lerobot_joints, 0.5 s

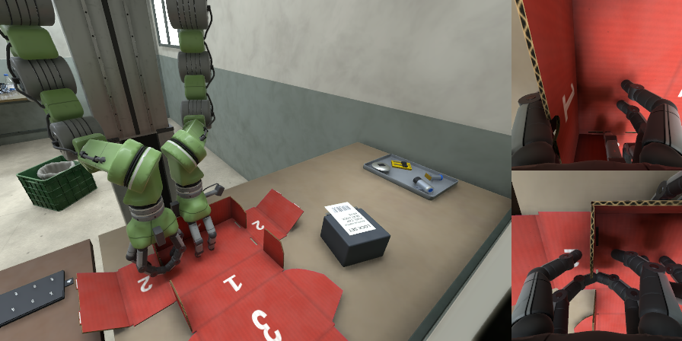R joints -13 -4 32 74 134 128 57, 477 -108 37, 0 0 -100, -1 100 0, 42, tips 19 -29 147, 18 29 147, -18 5 141, -18 -6 140. L joints -30 -5 32 71 140 119 -9, 436 -8 17, 3 -2 -100, 100 2 3, 69, tips 18 43 146, 18 -42 147, -18 -43 147, -18 41 147. Torso joints 822. Base. Camera 887 -160 488, -69 53 -50, 61 80 1
{"right_j1.pos": -12.8, "right_j2.pos": -3.6, "right_j3.pos": 31.7, "right_j4.pos": 74.1, "right_j5.pos": 134.4, "right_j6.pos": 127.6, "right_j7.pos": 56.6, "right_grip.pos": 33, "right_thumb_x.pos": 18.6, "right_thumb_y.pos": -28.9, "right_thumb_z.pos": 146.9, "right_index_x.pos": 18.4, "right_index_y.pos": 29.0, "right_index_z.pos": 146.5, "right_middle_x.pos": -18.4, "right_middle_y.pos": 4.6, "right_middle_z.pos": 140.6, "right_ring_x.pos": -18.4, "right_ring_y.pos": -6.1, "right_ring_z.pos": 140.3, "left_j1.pos": -29.9, "left_j2.pos": -5.1, "left_j3.pos": 32.4, "left_j4.pos": 71.2, "left_j5.pos": 139.9, "left_j6.pos": 118.8, "left_j7.pos": -9.2, "left_grip.pos": 55, "left_thumb_x.pos": 18.4, "left_thumb_y.pos": 43.0, "left_thumb_z.pos": 146.1, "left_index_x.pos": 18.4, "left_index_y.pos": -42.1, "left_index_z.pos": 146.6, "left_middle_x.pos": -18.4, "left_middle_y.pos": -42.9, "left_middle_z.pos": 146.7, "left_ring_x.pos": -18.4, "left_ring_y.pos": 41.3, "left_ring_z.pos": 147.3, "t1.pos": 822.1, "forward.pos": 0.0, "left.pos": 0.0, "turn_left.pos": 0.0}

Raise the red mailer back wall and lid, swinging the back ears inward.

{"right_j1.pos": -12.8, "right_j2.pos": -3.6, "right_j3.pos": 31.7, "right_j4.pos": 74.1, "right_j5.pos": 134.3, "right_j6.pos": 127.6, "right_j7.pos": 56.5, "right_grip.pos": 29, "right_thumb_x.pos": 18.6, "right_thumb_y.pos": -23.9, "right_thumb_z.pos": 146.9, "right_index_x.pos": 18.4, "right_index_y.pos": 25.0, "right_index_z.pos": 146.5, "right_middle_x.pos": -18.4, "right_middle_y.pos": 19.6, "right_middle_z.pos": 146.6, "right_ring_x.pos": -18.4, "right_ring_y.pos": -20.1, "right_ring_z.pos": 146.3, "left_j1.pos": -29.8, "left_j2.pos": -4.2, "left_j3.pos": 32.2, "left_j4.pos": 70.1, "left_j5.pos": 139.8, "left_j6.pos": 119.3, "left_j7.pos": -9.6, "left_grip.pos": 56, "left_thumb_x.pos": 18.4, "left_thumb_y.pos": 42.4, "left_thumb_z.pos": 145.9, "left_index_x.pos": 18.4, "left_index_y.pos": -43.9, "left_index_z.pos": 146.5, "left_middle_x.pos": -18.4, "left_middle_y.pos": -41.9, "left_middle_z.pos": 146.9, "left_ring_x.pos": -18.4, "left_ring_y.pos": 40.6, "left_ring_z.pos": 147.6, "t1.pos": 822.1, "forward.pos": 0.2, "left.pos": 0.0, "turn_left.pos": 0.0}
